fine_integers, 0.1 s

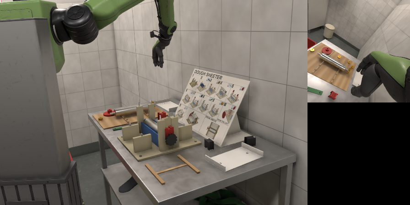R 562 -406 312, 0 0 -100, 92 40 0, 45, tips 14 17 124, 21 77 126, 4 77 125, -13 77 121. Base. Camera -879 -447 533, 96 5 -28, 4 -100 -6
56210,-40577,31157,-17238,-26242,-15,4473,1438,1701,12428,2067,7685,12561,441,7663,12529,-1276,7727,12133,0,0,0

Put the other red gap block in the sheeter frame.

56128,-40598,28875,-17230,-26236,-18,4500,1450,1675,12429,2064,7691,12558,444,7670,12525,-1273,7737,12132,0,0,-1
